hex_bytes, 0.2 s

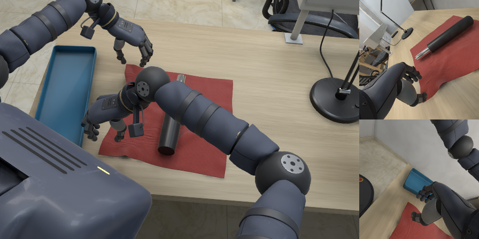R -128 747 486, -3 100 0, -100 -3 8, 40, tips 15 20 124, 21 74 126, 4 74 126, -12 75 121, -27 77 109. L -84 765 765, 3 100 0, -100 3 9, 40, tips 15 -19 124, 21 -74 125, 4 -74 126, -12 -75 122, -28 -76 110. Camera 821, 6 81 59, 100 -7 0

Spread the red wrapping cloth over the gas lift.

7B47C08E87FA7E186F9638008008008008008008008008008008008008008008007B376F8E780480489096E800800800800800800800800800800800800800800800
